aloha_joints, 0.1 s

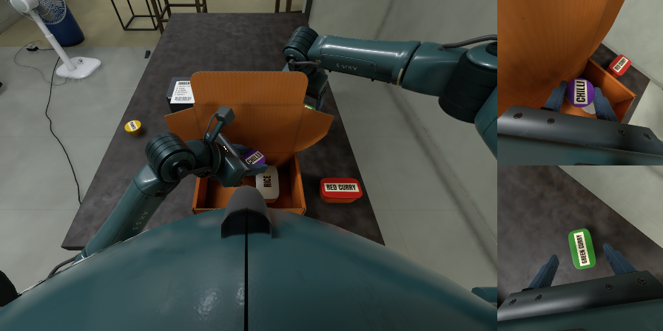R joints 85 20 -99 66 -117 77 90, 635 -171 105, 35 -27 -90, -61 -79 0, 84. L joints 12 15 -35 127 -149 75 -8, 399 -16 123, 44 -65 -63, -83 -55 -1, 49. Torso joints 329. Base. Head 0 55. Camera 101 -1 526, 57 0 -82, -1 -100 0
[0.214, 0.269, -0.604, 2.211, -2.596, 1.309, -0.136, 0.44, 1.482, 0.343, -1.735, 1.154, -2.039, 1.339, 1.578, 0.77, 0.329, 0.000, 0.000, 0.000, -0.007, 0.961]

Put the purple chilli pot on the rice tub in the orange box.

[0.232, 0.226, -0.663, 2.093, -2.596, 1.224, -0.192, 0.42, 1.481, 0.343, -1.735, 1.154, -2.039, 1.339, 1.578, 0.77, 0.329, 0.000, 0.000, 0.000, -0.007, 0.960]
